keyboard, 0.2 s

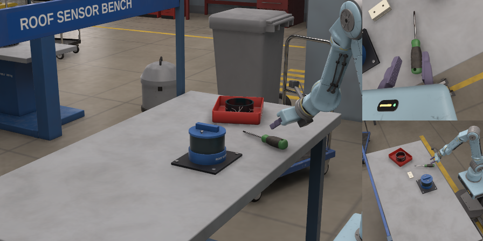R 319 603 1793, -48 63 62, 79 0 61, 46. Camera 681, 0 31 95, 100 1 0

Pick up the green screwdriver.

> a7 f28 w1 e2
